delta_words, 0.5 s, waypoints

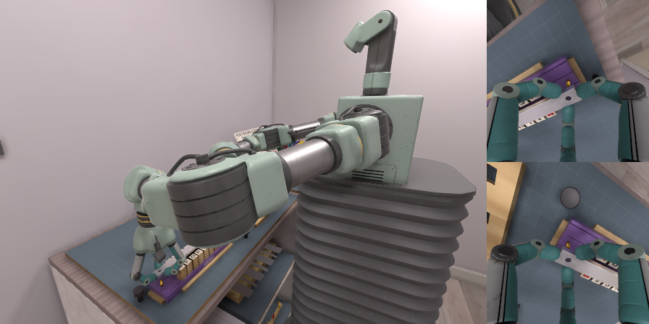R -68 419 688, 0 100 1, -53 0 -85, 22, tips 0 -20 132, 17 9 132, -16 9 132. L -214 420 454, 0 100 0, -53 0 -85, 22, tips 0 20 132, 16 -9 132, -17 -9 132. Base. Camera 492, -1 28 96, 100 2 0

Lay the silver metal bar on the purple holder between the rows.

R down 5 tipaway 0 close 15t500503498i493497496m507498496 L down 5 tipaway 0 close 14t500497498i493503496m508503496 B500500500
